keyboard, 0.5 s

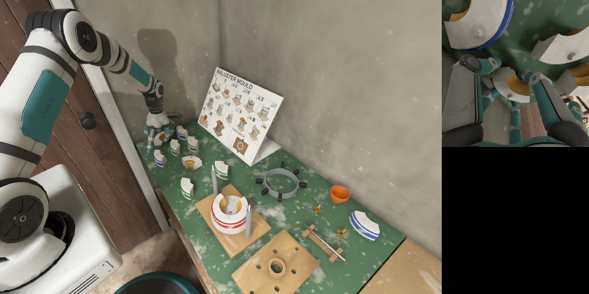R -321 613 788, -10 99 -1, -75 -8 -66, 120, tips 0 -53 147, 19 -6 150, 69 95 129, -19 28 146, -32 -11 146. Base. Camera 645, -4 66 75, 100 6 0

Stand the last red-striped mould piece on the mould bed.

> d59 r89 s68 e12 l1 x3
